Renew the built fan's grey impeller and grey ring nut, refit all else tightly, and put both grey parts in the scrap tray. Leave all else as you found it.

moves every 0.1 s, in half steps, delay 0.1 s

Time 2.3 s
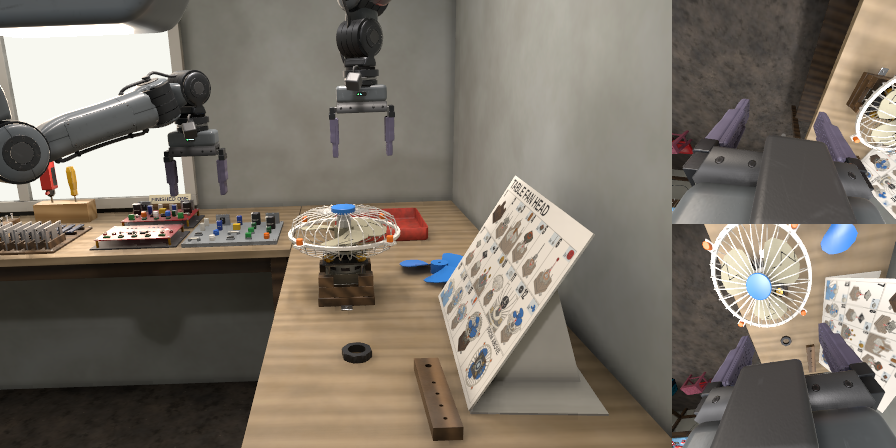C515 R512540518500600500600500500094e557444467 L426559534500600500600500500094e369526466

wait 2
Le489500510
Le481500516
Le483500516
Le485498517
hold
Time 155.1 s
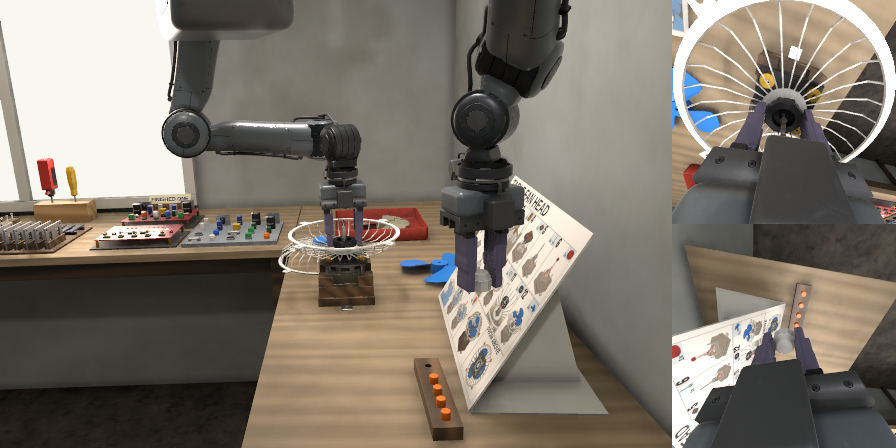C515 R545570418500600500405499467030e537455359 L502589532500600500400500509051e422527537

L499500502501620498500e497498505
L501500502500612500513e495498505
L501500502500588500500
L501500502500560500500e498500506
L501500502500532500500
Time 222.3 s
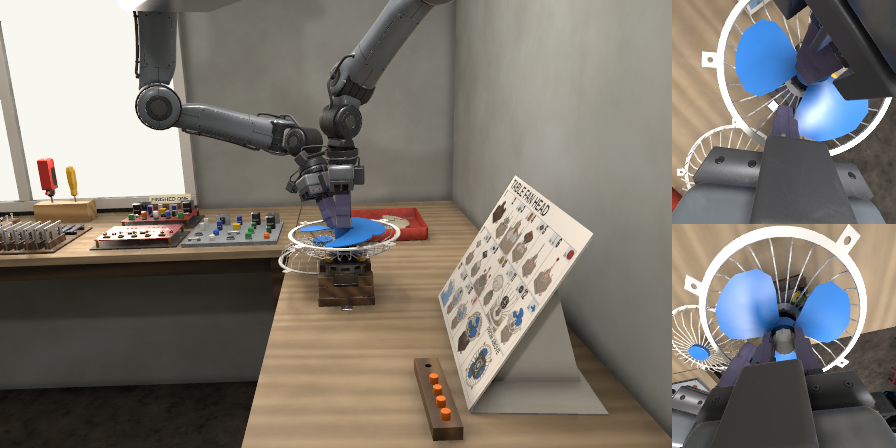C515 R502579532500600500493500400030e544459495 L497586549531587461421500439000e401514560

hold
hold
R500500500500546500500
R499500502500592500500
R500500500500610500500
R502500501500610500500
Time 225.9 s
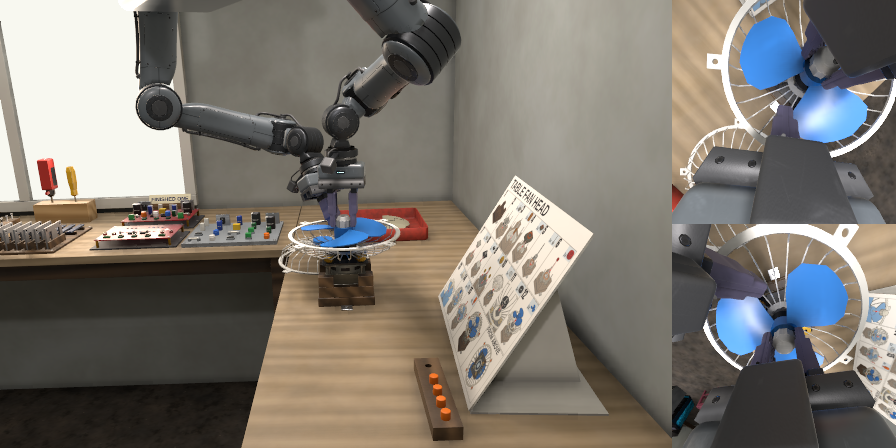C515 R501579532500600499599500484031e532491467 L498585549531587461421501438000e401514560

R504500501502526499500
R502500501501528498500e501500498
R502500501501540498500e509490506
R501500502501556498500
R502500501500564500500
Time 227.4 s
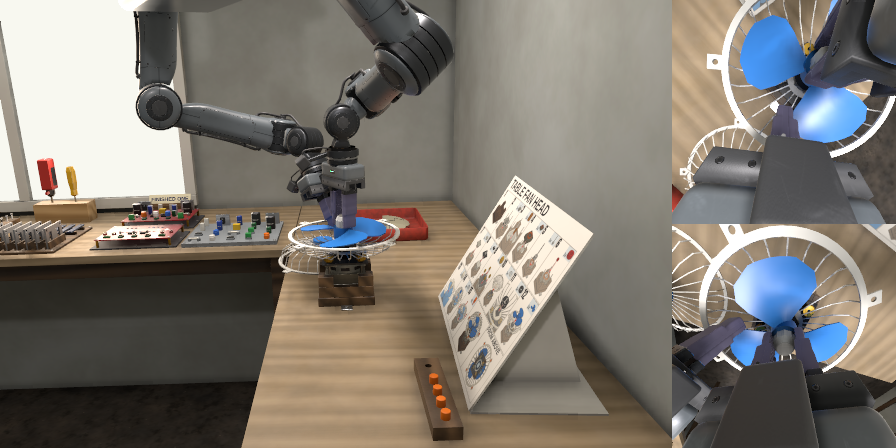C515 R502579532499600500552501415030e529495465 L498585549531587461421501438000e401514560

R502490501e507492506 L485468509
R501478498501502498500e514484508 L490464514499498502540
R502466499501500498500e524478512 L494466523501486502540
R502464492500498500482e530472512 L493470535505470505540
R506472469500488500500e536466489 L490486555511446513540
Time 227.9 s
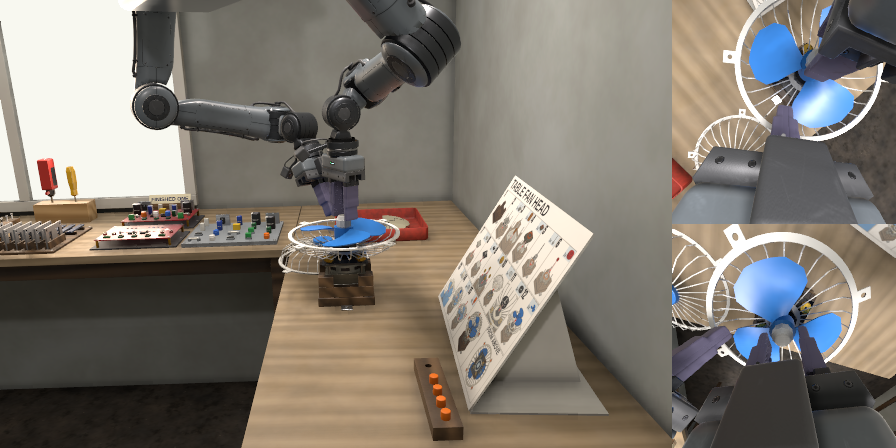C515 R502572531500600501552500414041e534490467 L495576555533588466429500430000e398514557

R515484442498478499500 L492502570513422520540
R524500417498468499500 L490520576510410523540
R527516406499462502500 L487534581510406525535
R528526400499462502500 L485546581506406526500
R528530400500462500500e508470401 L484554578501406527500
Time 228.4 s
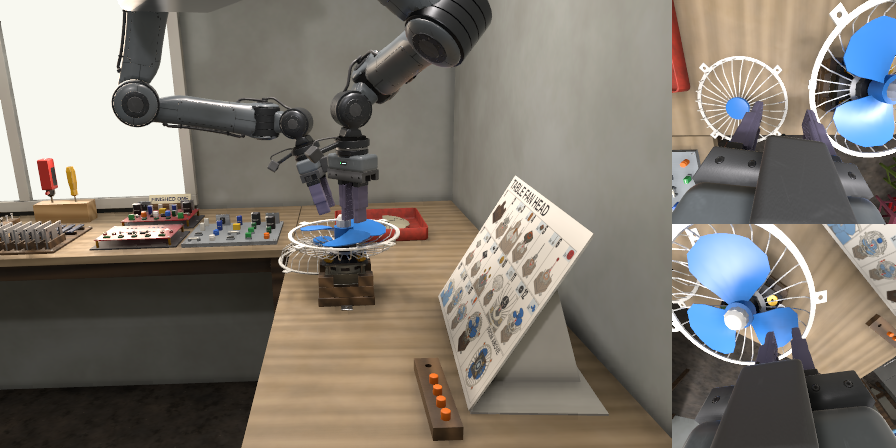C515 R508573509500600500574500433023e540483446 L492582576525597499502499400064e391512559

R530534402500462500500e504464406 L484558576495404528500
R531536405500462500500e497464410 L486558571491406525500
R529538404500462500500e493464416 L486556560491418520500
R525540403500462500500 L487552550490432516500
R527540404500462500500 L491540533491454510500
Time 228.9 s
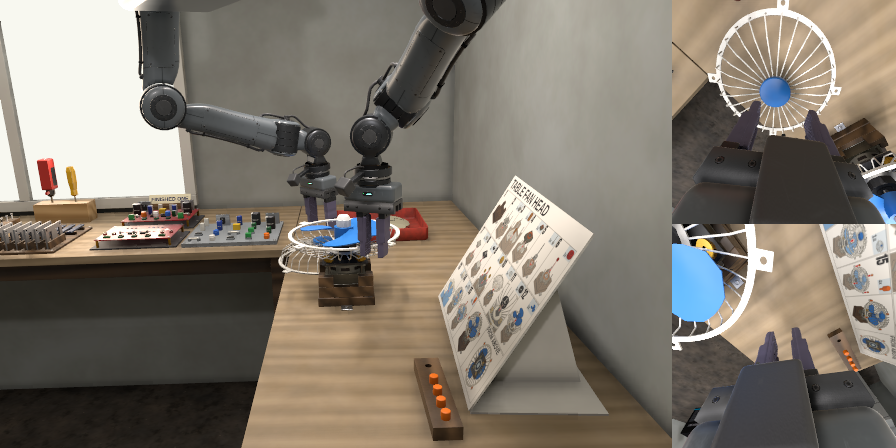C515 R516583483500600499593500464023e540474422 L487598593502600501574500433064e407515558

R527540404500460500500 L498528516497476505500
R527540404500460500500 L498518506499490502500
R527540404500462500500 L498510501
R527540404500462500500e489474464 L499504502
R527540404500462500500e491480473
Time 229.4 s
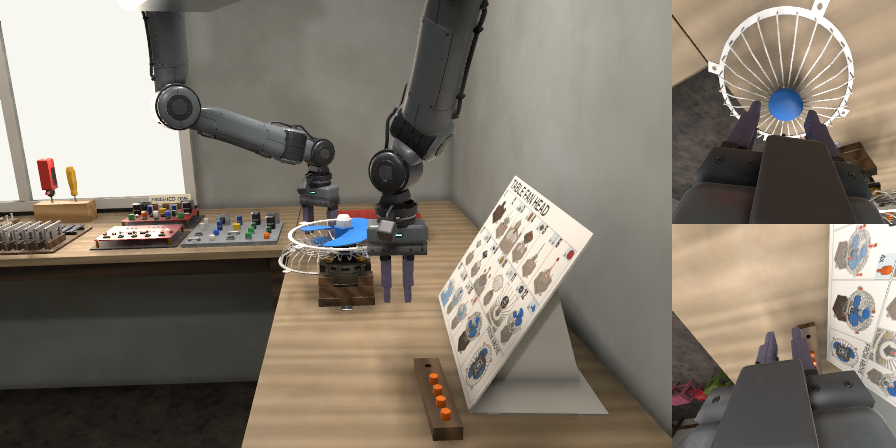C515 R524595456500600499600500499023e535466408 L487602595500600499581500442064e411515558

R528540408500464500500e490486477
R525538412500466500500e490494483
R522536425500470500500e492500492
R518534439500474500500e494506498
R510528461500484500500
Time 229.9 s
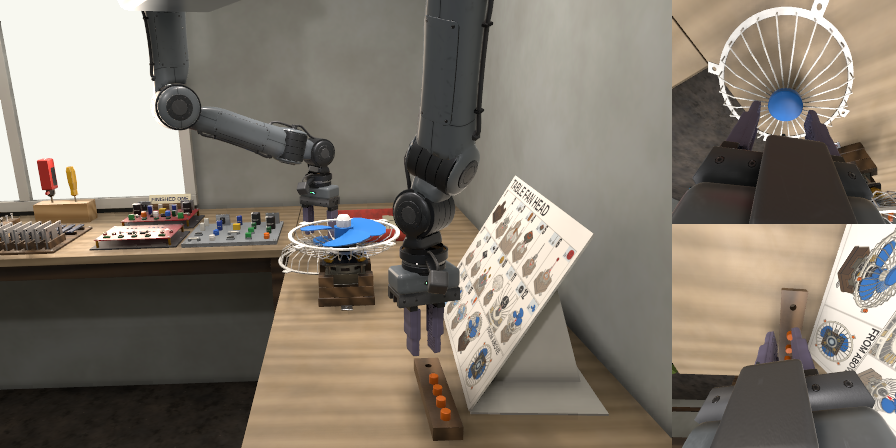C515 R530605434500600499596500529023e533465405 L487602595500600500581500442064e411515558

R506522479501492498500
R502516492
R501510498
hold
hold
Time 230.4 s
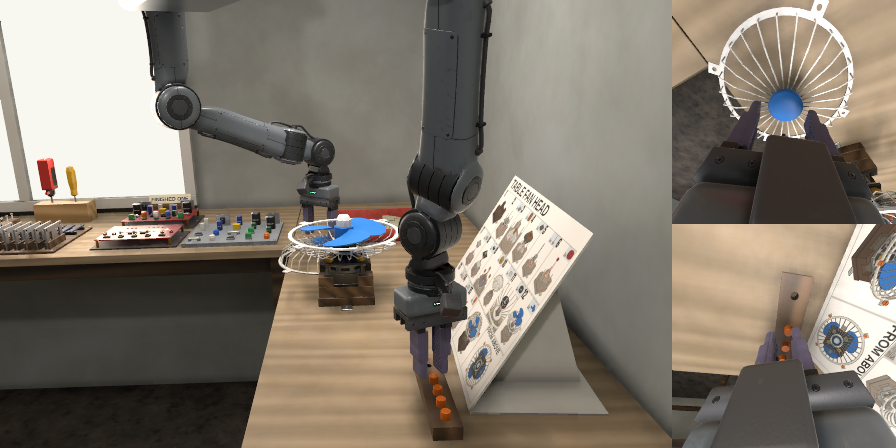C515 R531609431501600499595499532023e533467406 L487602595500600500581500442064e411515558

hold
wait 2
L504508501
L507516504
L505518503
L502516501
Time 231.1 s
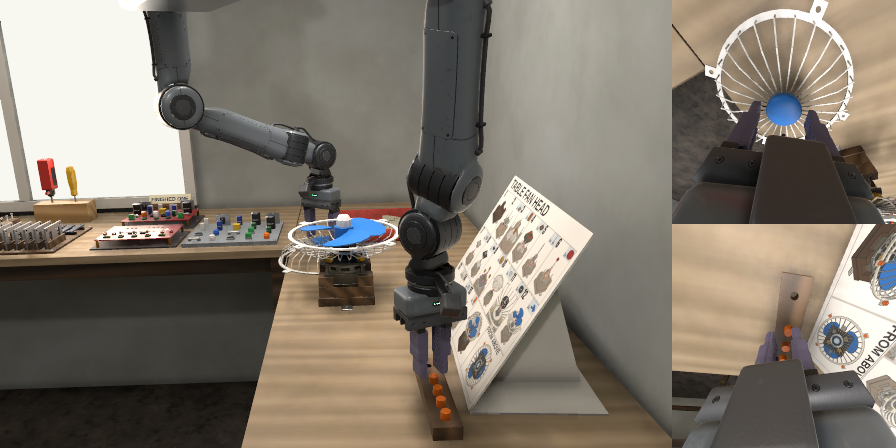C515 R531609431501600499595499532023e533467406 L488605596500600500581500442064e413515559

L501514498
L502508501
hold
hold
L498500499500500500460
L499500498500500500460
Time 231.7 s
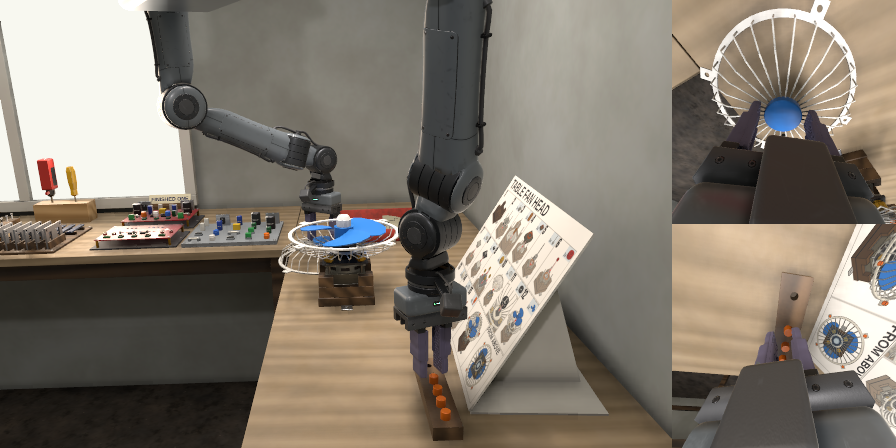C515 R531609431501600499595499532023e533467406 L488607596500600500581500442064e414515559

L500500500500500500460
hold
hold
L500500500500500500460
L501500498500500500490
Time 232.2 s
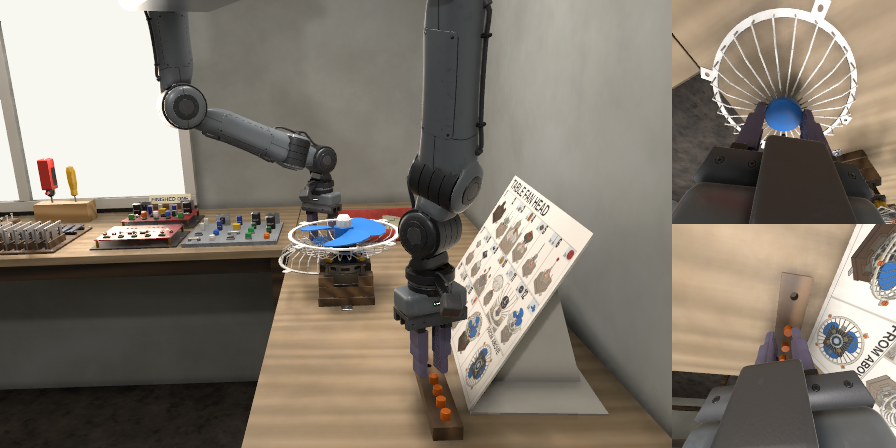C515 R531609431501600499595499532023e533467406 L488607596500600500581500442050e414515559

L500500500500500500490
L500498500500500500490
L500488500
L500474500
L501460498
L501446498
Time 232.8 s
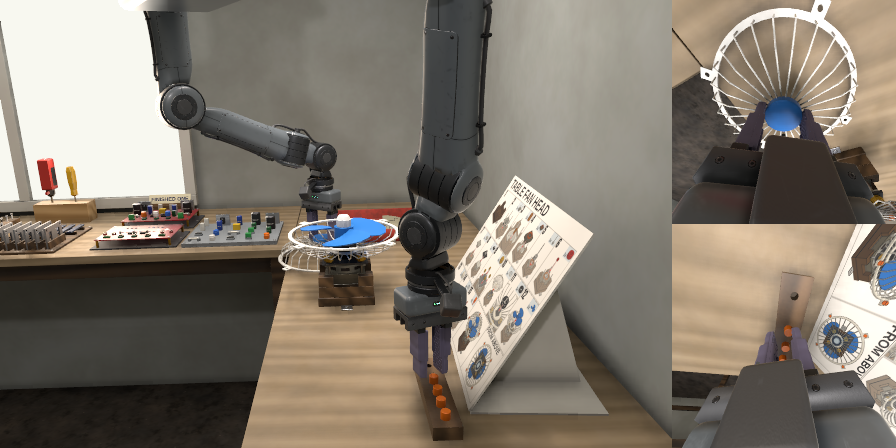C515 R531609431501600499595499532023e533467406 L488603596500600500581500442050e412515559

L501432496
L502418494
L502406492
L503398488
L507398473
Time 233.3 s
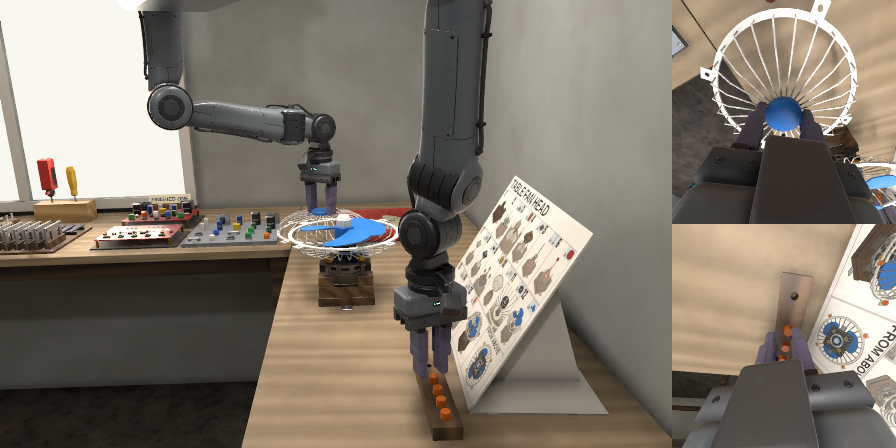C515 R531609431501600499595499532023e533467406 L488581594500600500581500442050e406514559

L512406454
L517428428
L520448408
L523462398
L523470396
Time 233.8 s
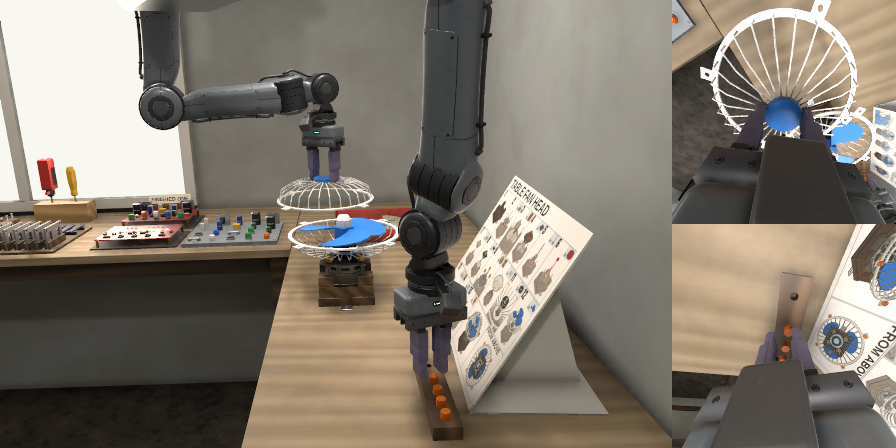C515 R531609431501600499595499532023e533467406 L492561576500600500581500442050e404514565

L526478395
L524488393
L524494395
L523494396
L520498408
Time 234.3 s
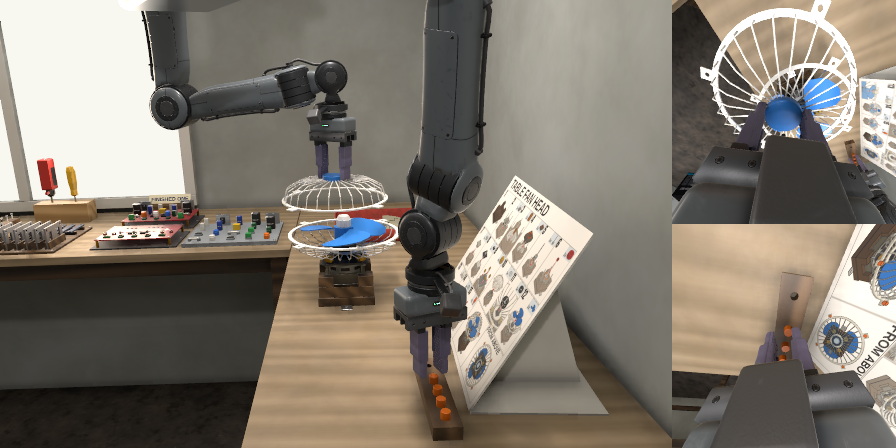C515 R531609431501600499595499532023e533467406 L498556547499600500581501442050e413515567

L517504426500502500500
L511510451
L508512471
L503510488
L501506496
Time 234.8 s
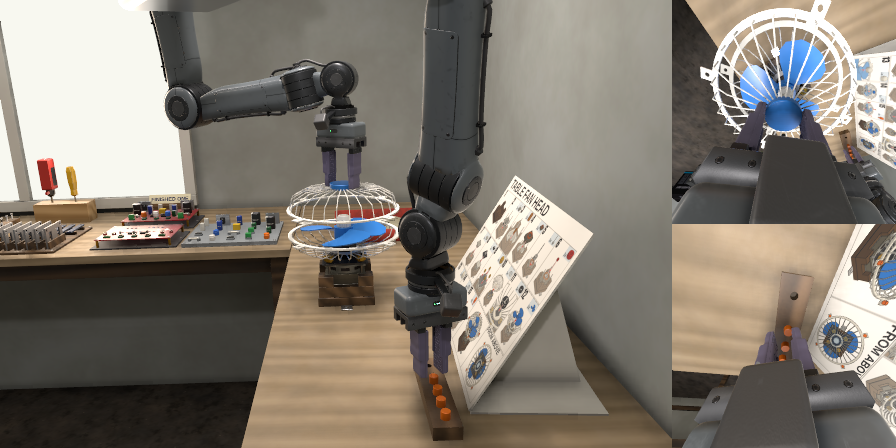C515 R531609431501600499595499532023e533467406 L502559532499600500581501441050e419515564

L500504500
hold
hold
hold
hold
L500508500
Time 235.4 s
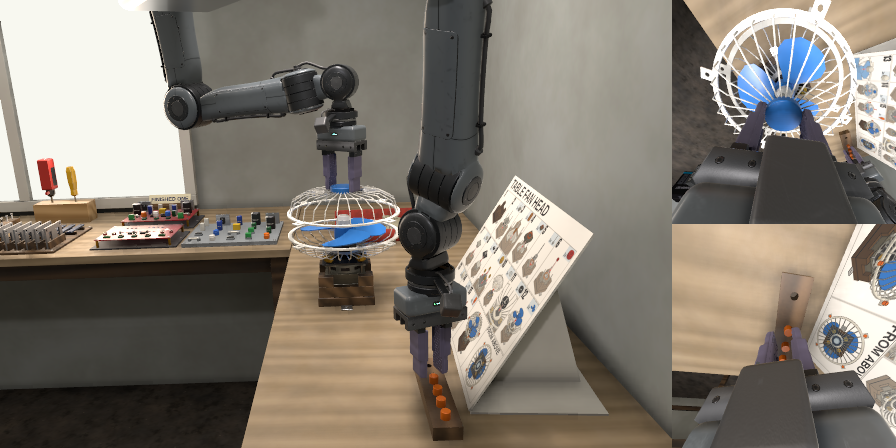C515 R531609431501600499595499532023e533467406 L502559532499600500581501441050e418515564

L501520498
L501528498499500498500
L501528498
L498526499
L500522500
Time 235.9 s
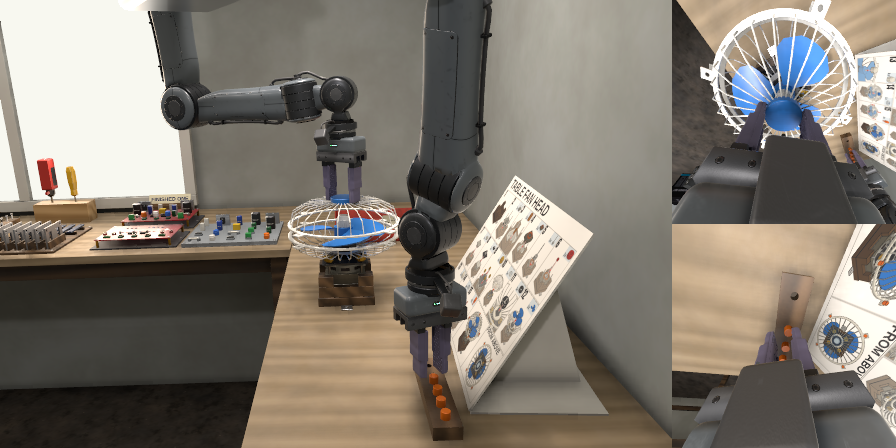C515 R531609431501600499595499532023e533467406 L502566532500600500581499441050e417515563

L502520501
L500518500
L500512500
L500506500
L500502500
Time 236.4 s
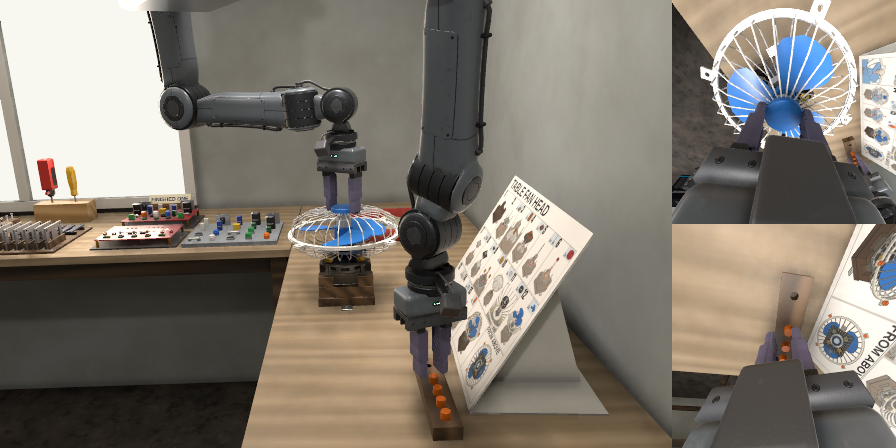C515 R531609431501600499595499532023e533467406 L502570532500600500581500441050e417515562

hold
hold
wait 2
R504506501499500502500
R505512503
R507516506502500501500
